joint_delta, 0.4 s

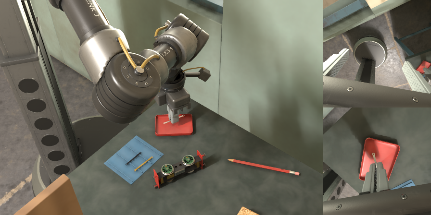R joints 32 68 -60 128 -81 -31 127, 287 -400 37, 0 0 -100, 26 -97 0, 2. L joints 139 -8 -131 103 -33 38 -157, 456 -5 360, 0 0 -100, 0 -100 0, 110. Torso joints 831. Camera 162 -1169 898, 9 68 -72, 98 -19 -6

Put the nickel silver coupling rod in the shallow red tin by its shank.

R493499500492509496490498
